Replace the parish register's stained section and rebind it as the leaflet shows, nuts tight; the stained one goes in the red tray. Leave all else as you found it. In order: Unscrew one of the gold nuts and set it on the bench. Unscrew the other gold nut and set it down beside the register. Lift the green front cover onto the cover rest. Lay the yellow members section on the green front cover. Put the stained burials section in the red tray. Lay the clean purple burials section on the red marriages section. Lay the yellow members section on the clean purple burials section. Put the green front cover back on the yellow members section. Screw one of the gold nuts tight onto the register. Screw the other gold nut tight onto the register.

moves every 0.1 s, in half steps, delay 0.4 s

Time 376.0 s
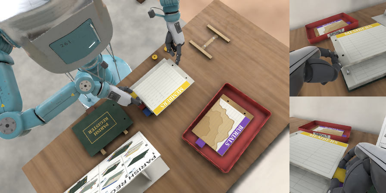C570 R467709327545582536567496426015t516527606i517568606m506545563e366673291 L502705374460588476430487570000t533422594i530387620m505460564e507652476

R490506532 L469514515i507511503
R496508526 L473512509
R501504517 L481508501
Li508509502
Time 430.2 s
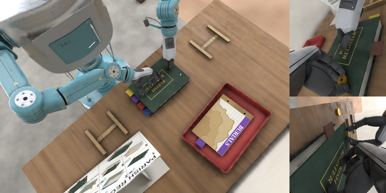C570 R485713335538582457575500566030t516516607i516578607m506544574e393650300 L502709364500600499489501599015t515471624i524440625m505442624e516655459

L500502500500580500500
L499502498500588500500e513500460
L499502498500590500500
L502502499500592500500
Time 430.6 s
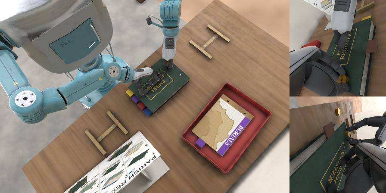C570 R485713335538582457575500566030t515516607i516578607m506544574e393650300 L502709364500600500506500600015t515470624i524439625m505442624e516654459

L500502500500590500500
L500502500502578499500t501472488i497517493
Rt502499501 L500502500502560499500
L500502500500534500500
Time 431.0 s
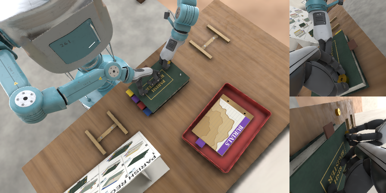C570 R485713335538582456575500566030t515516607i516578607m506544574e393650300 L502709364500600500562500578015t516470624i524439625m505442624e518655452

hold
hold
hold
Lt499485495i498509497m500506497
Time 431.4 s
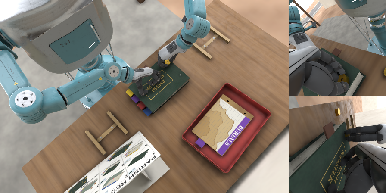C570 R485713335538582457575500566030t515516607i516578607m506544574e393650300 L502709364499600500594501533014t517469624i525439625m505442624e520658438

Lt500499500i500500501m500501500
R498514496500500500500 Lt500501500i500499500m500499500
Rt501499501 Lt500501500i500498500m500498500
Lt500501500i500498500m500497500
Lt500502500i500497500m500497500
L502502499t499508500i500490500m500489501
Ri500499501 Lt498511500i500485499m501483500
